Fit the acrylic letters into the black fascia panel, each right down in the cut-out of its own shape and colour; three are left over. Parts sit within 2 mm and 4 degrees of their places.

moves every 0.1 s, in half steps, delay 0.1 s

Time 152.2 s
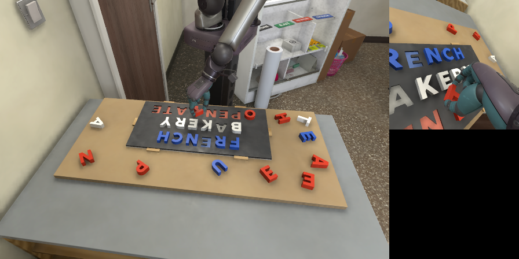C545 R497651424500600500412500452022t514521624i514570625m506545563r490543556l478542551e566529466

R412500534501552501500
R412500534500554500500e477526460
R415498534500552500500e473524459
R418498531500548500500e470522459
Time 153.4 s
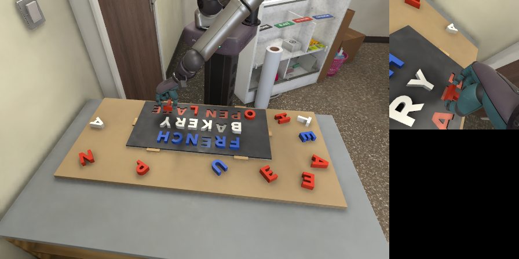C545 R467654435499600500401499513022t514521624i514570625m506545563r490543556l478542551e555541450

hold
hold
hold
hold
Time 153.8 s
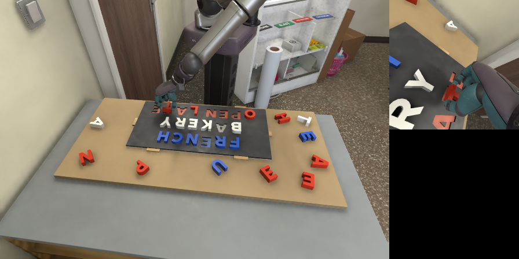C545 R467656435500600501401500514022t514521624i514570625m506545563r490543556l478542551e554542449

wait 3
R499498501
hold
hold
R499502501
R499506501
R499510501
R499512501
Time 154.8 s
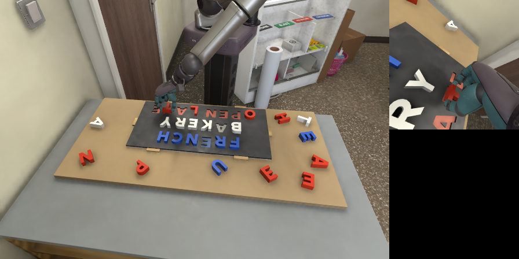C545 R466657435500600501401500514022t514521624i514570625m506545563r490543556l478542551e554542449

R499512501t499512498
R499512501
hold
hold
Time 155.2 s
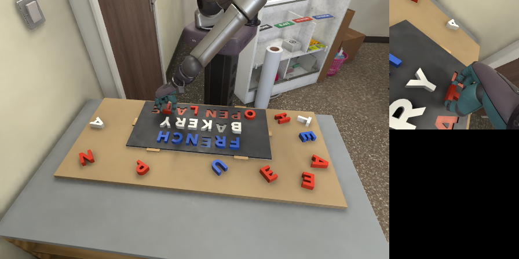C545 R466659435500600501401500514022t514521624i514569625m506545563r490543556l478542551e554544448

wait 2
Rt500510498i502491498
R500498503t500503499i501497499
R500496503t500499500i500501500
Rt500497500i500503500
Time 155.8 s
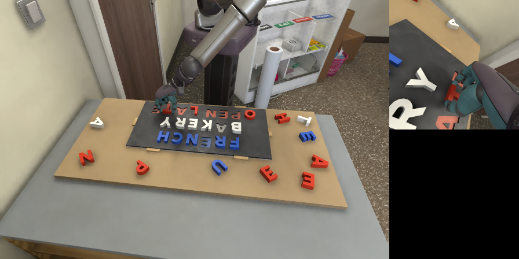C545 R466659435500600501401500514023t514520624i515570625m506545563r490543556l478542551e554544448

R500494503t500495500i500505500
R500490503t501489500i500512500m500499505r500500503l500498504
R500476503t501493500i500510500m500499506r500499503l500499503
R496464501499498499500t501497500i500506500m500500506r500498507l501498506
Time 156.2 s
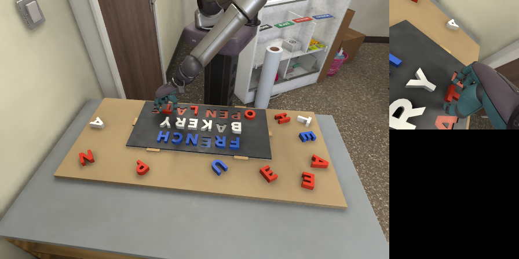C545 R466658435500600501401500514035t514512624i515580625m506544566r490542557l478540553e554543448

R482460487499494499500m500500506r500499504l501499504
R460464469500490500500m500500505r500500504l501499504
R432476443500482500500m500500504r500500502
R409488424500476500500m500500502r500500502l500500502
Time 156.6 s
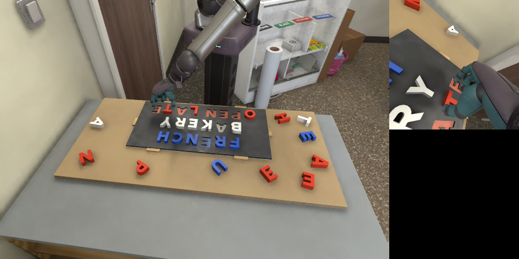C545 R462652431500600500400500509038t515511624i515583625m506544573r490541564l479539559e550538449

R394494411499472501500r500500502
R385498405499470501500
R384498404499470501500r500499501
R384498404499470501500
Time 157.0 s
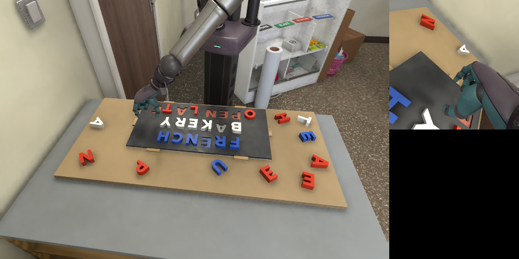C545 R445652416500600501400500493038t515511624i515583625m506544574r490541566l478539560e532538443

R383496402497470500500
R383496402497468500500
R383496402497468500500
R383498402499468501500
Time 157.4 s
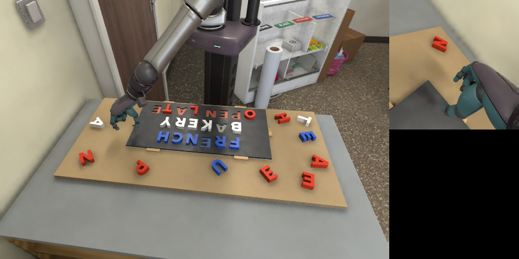C545 R427652400500600500403500477038t515511624i515583625m506544574r490540566l479539560e511540440

R384498401499470501500
R387500404500470500500
R395502409499472499500
R405506422497474500500
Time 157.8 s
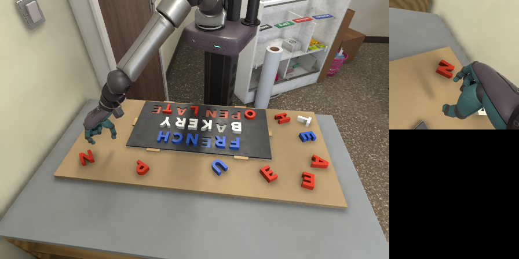C545 R411652386500600501407500463038t515511624i515583625m506544574r490540566l479539560e495546440

R426512441497480500500
R446516458497486500500
R470514476
hold
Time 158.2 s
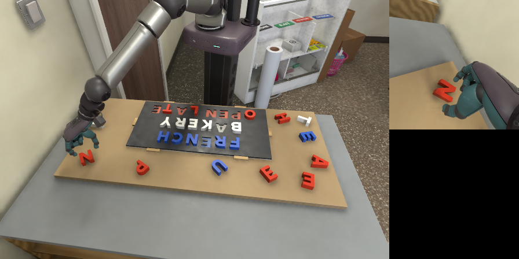C545 R399654376500600500412500453038t515511624i515583625m506544574r490540566l479539560e478557443

R496502496499498501500
hold
hold
R501498501
hold
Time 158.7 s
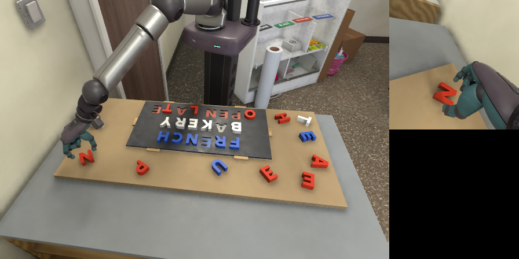C545 R398655375500600500412500452038t515511624i515583625m506544574r490540566l479539560e477558443

hold
hold
R503498503
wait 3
R500498503
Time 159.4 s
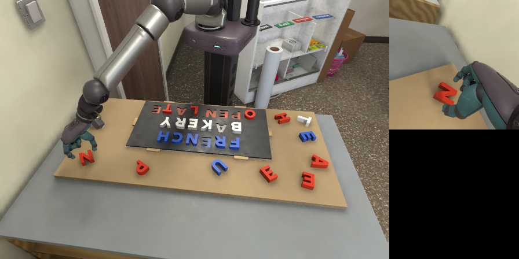C545 R398655375500600500412499452038t515511624i515583625m506544574r490540566l479539560e478558443

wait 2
R500514503t500505500i500495500
R500528503
R500534503t500505500i500495500
R499526501t500504500i500495500
R501516501t500503500i500495500
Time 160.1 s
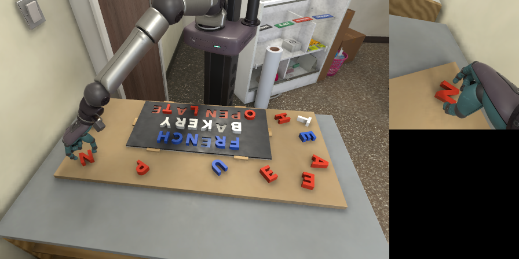C545 R398659375500600500412500452030t515516624i515577625m506544574r490540566l479539560e477561442

Rt500504500i500495500
Rt500504500i500495500
R500500503t500504500i500495500
Rt500502499
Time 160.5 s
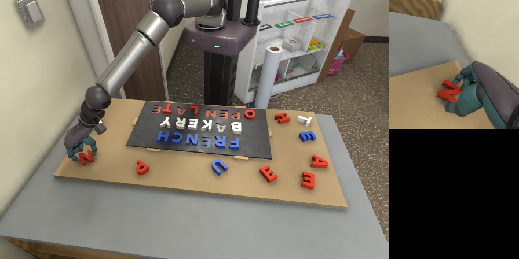C545 R398660375500600500412499452024t515519625i515572626m506544574r490540566l479539560e477562442

Rt500507499i501492498m500500498r500500498l500500498
Rt501512498i502488497m500500497r500500497l501500497
Rt501513498i502488497m500500497
Rt501515497i501488497m500500497r500500497l501501497
Rm500500497r500500497
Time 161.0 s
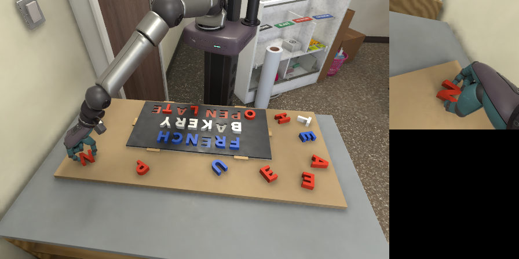C545 R398660375500600500412500452023t515519624i515570625m506544571r491540563l479539557e477562442

R501494501t501514498m500500497l500500498
R501474501t501513498i502487497m500500497r500500497l500500498
R503454503
R511446508500492500500m500500497r499501497l500501498
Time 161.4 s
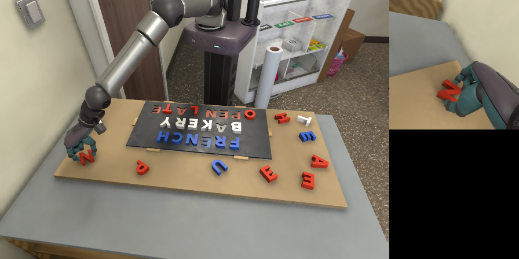C545 R398660375500600500412500452022t515520624i515571625m507544567r491540560l479540554e477561442

R527452516500484500500
R548466528501470499500m500500497l500501498
R566476535500460500500
R578486541500452500500m500501498r500501499l500501499
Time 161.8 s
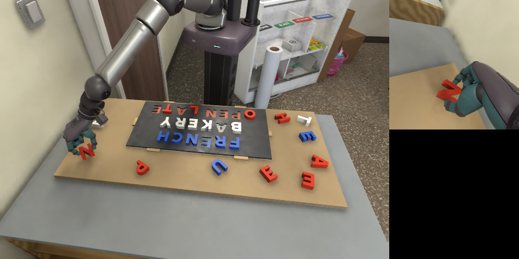C545 R402652377500600500416500446022t515520624i515571625m507544564r490541557l478541552e478551445

R585492542500448500500
R586496544500448500500
R588496542499446499500r500502499
R588496542500446497500
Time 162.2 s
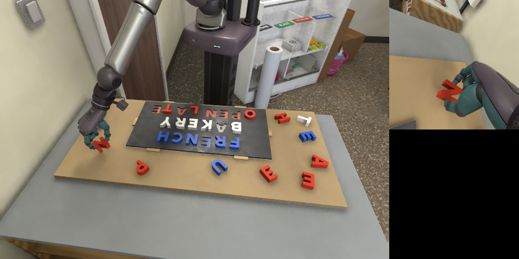C545 R416651384499600500435500424023t515520624i515571625m507545562r490542556l478542551e470536457

R586496541500446497500
R585496542499448499500
R585496542499448499500
R585496542499448499500
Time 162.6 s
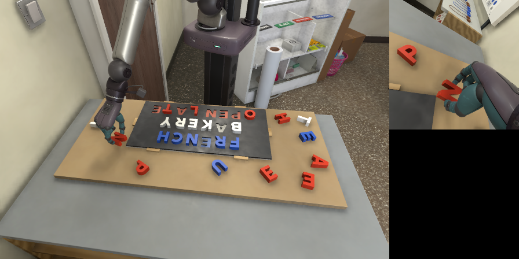C545 R428651390500600500457500410023t515520624i515571625m507545562r490543556l478542551e462532467

R585498542500448500500
R583498544500448500500
R583498544499448499500
R583498544499448499500
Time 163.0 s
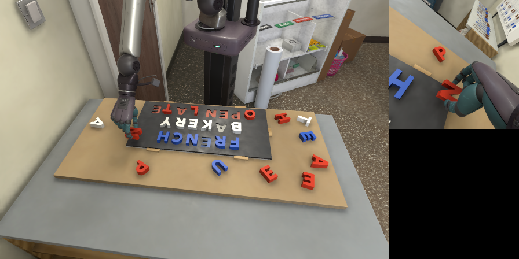C545 R442651397499600500487500401023t515520624i515571625m507545562r490543556l478542551e451531482

R585498542500448497500
R586498544501448499500
R585498542500448500500
R586498544499448499500
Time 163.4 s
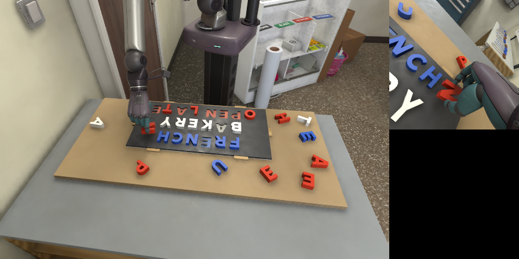C545 R456651404500600500516500401023t515520624i515571625m507545562r490543556l478542551e444535492

R585498545499448499500
R585498545500448497500
R585498542501448499500
R585498542500448500500
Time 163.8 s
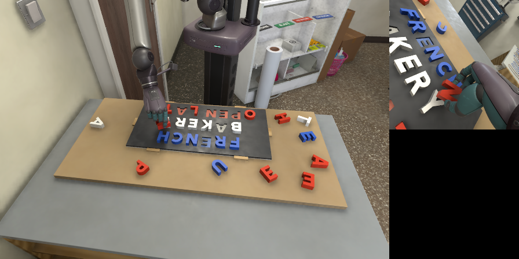C545 R467651410500600500540500408023t515520624i515571625m507545562r490543556l478542551e440538497

R585498542500448500500
R585498542500448500500
R585498542500448500500
R586500544500448500500
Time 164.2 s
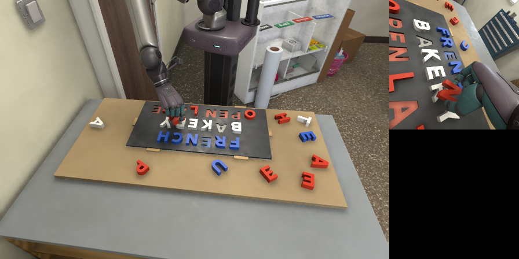C545 R481651416500600500564500423023t515520624i515571625m507545562r490543556l478542551e438543500

R586500544501448499500
R586500544501448499500
R585498542501448499500
R582498542499450499500
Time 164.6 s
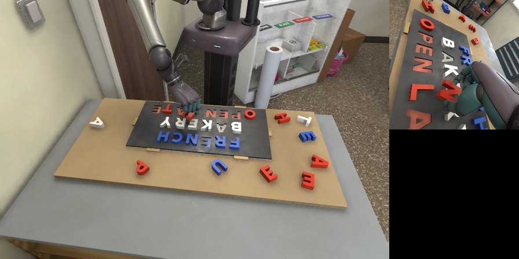C545 R496651424500600500585500447023t515520624i515571625m507545562r490543556l478542551e437547497

R578498541499452499500
R568500537500458500500
R561504533500464500500
R548510525500470500500
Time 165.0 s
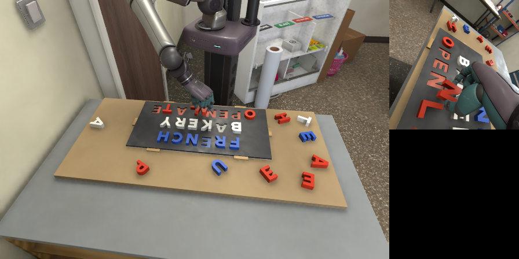C545 R506651429500600500595500468023t515520624i515571625m507545562r490543556l478542551e437549494

R541516521500476500500
R528522517501482499500
R521524513501488499500
R513522507500492500500
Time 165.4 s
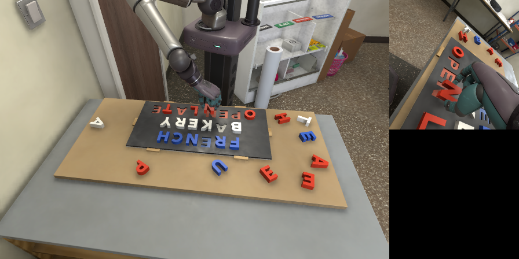C545 R513653433500600500598500482023t515520624i515571625m507545562r490543556l478542551e438551489

R508516506
hold
hold
hold
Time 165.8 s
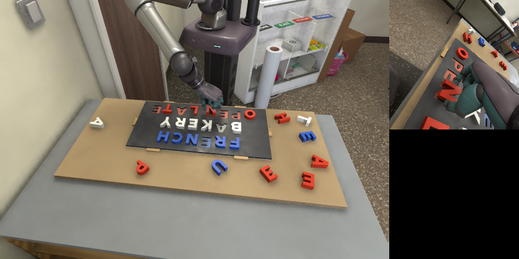C545 R515656433500600500599500486023t515520624i515571625m507545562r490543556l478542551e438553486

R500500503
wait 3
R500502500
R500506500500498500500
R499510501
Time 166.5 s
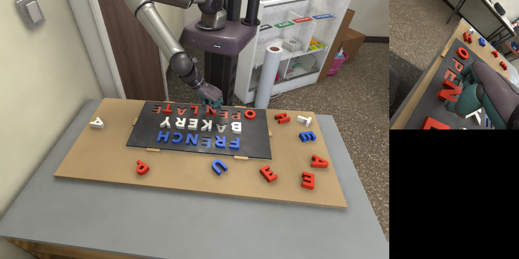C545 R515657433500600500599500486023t515520624i515571625m507545562r490543556l478542551e438554486

R499512501
R500512503
R501512501
hold
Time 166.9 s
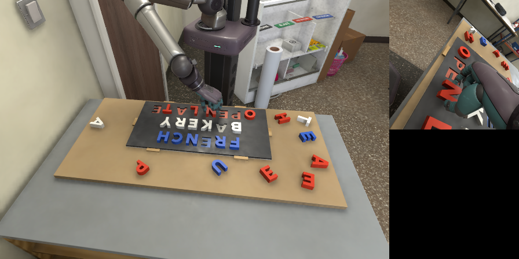C545 R515658433500600500599500486023t515520624i515571625m507545562r490543556l478542551e438555486

hold
hold
Rt502514498
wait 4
R499500501
hold
hold
hold
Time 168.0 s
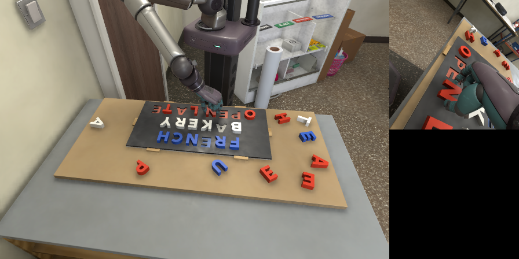C545 R515659433500600500599500486023t516520625i515571625m507545562r490543556l478542551e438556485

Rt501510498i501490498
Rt500503500i500497500
R501498501t500499500i500501500
R501496501t500497500i500503500
R501494501t500495500i500505500
R501490501t500486500i500515500m500499505r500498504l501498502
R500476503t499489500i500512500m500499506l501497503
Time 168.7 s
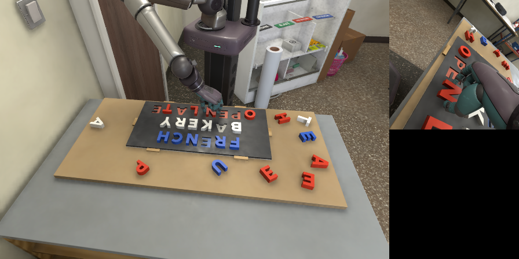C545 R515659433500600500599500486028t516517625i515575625m507545562r490543556l478542551e438556485

R504464501m500500507r500498507l500499504
R520460494500498500500m500500506r500500504l500499503
R544466484500496500500m500500505r500500502
R578478470500492500500r500500502l500500502
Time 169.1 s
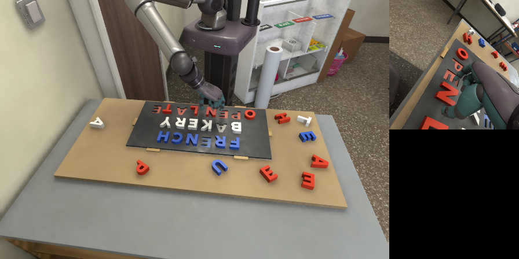C545 R515655433500600500599500487044t515506625i515587625m507544571r490541562l478539555e438553486

R606488459500490500500m500500502l501500502
R624494452500490500500r500500502e568506387
R633496449500488500500r500500502l500500502e581508383
R636498449499488499500l500500502e588514387
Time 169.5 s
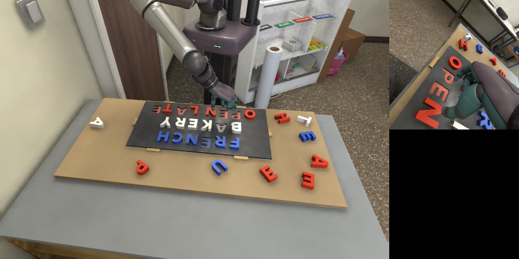C545 R529652427500600500600500491045t515506625i515587625m507544574r490541564l479539558e446551473

R637498450499488499500e592516394
R637498450499488499500
R636498449499488499500
R636498449499486499500
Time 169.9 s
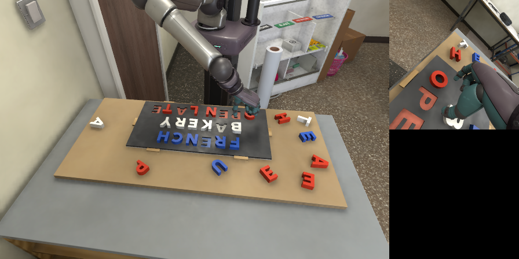C545 R553652418500600501600500499045t515506625i515587625m507544574r490541566l479539559e464554452

R634498450499486499500
R634498450500488500500
R634498450500488500500
R634498450500488500500
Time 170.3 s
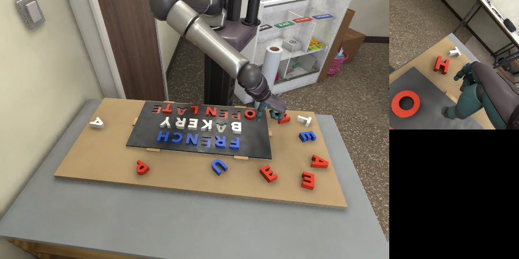C545 R572652410500600501600500505045t515506625i515587625m507544574r490541566l479539559e477557443

R632498450497488500500
R622504455497488500500
R607508460499490499500
R585514469499492499500
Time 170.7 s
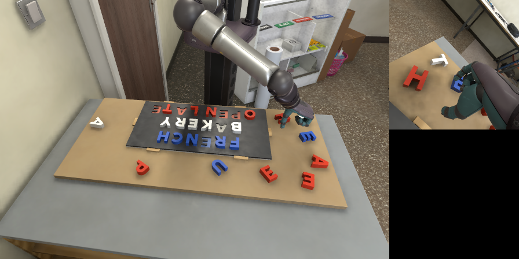C545 R593652402500600501599500512045t515506625i515587625m507544574r490541566l479539559e496563435

R561516479
R535512487
hold
hold
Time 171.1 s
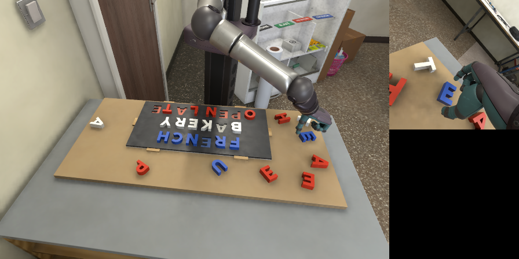C545 R604655398500600500599500515044t515506625i515587625m507544574r490541566l479539559e508569433

hold
R500498503500498500500
hold
hold
hold
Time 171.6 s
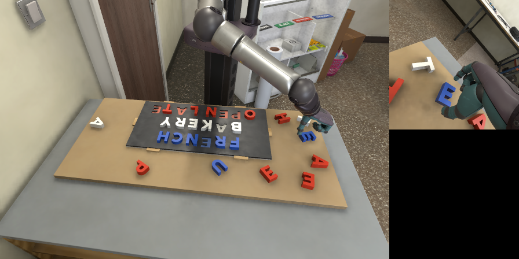C545 R605655397500600500599500516044t515506625i515587625m507544574r490541566l479539559e509569432

R500514503t500503500i500495500
R499528504e501526499
R499534504t500503500i500495500
R499526501t500503500i500495500
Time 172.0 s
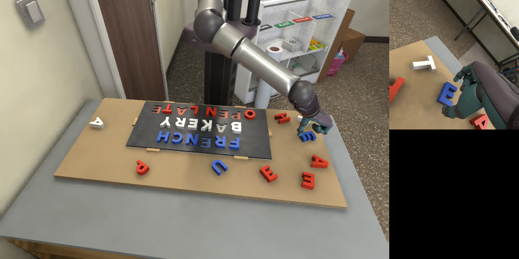C545 R605657397500600501599500516040t515508625i515582625m507544574r490541566l479539559e509571432

R499514501t500503500i500495500
Rt500503500i500495500
Rt500503500i500495500
Rt500504500i500495500
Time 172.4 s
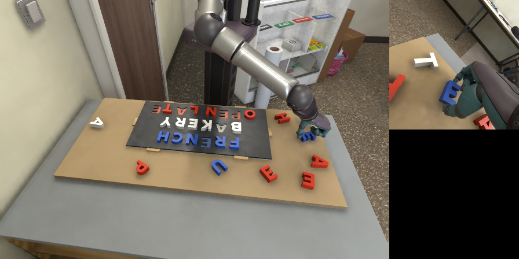C545 R605660397500600500599500516034t514512625i515576625m507544574r490541566l479539559e509574432

Ri500498500
Ri501496499
Rt501508499i501491498m500500497r500500498l500501498
Rt502513498i502487497r500500497l501500497
Ri501488498m500500497l501501497
